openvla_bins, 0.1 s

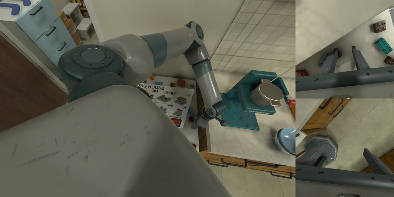R 516 417 362, 0 49 87, 49 76 -43, 128. L 312 168 798, -3 47 88, -53 74 -42, 47. Base. Head 60 61. Camera 833, 0 -49 -87

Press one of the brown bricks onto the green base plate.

128 128 128 128 128 128 255 128 124 129 131 138 152 94 128 128 128 128 128
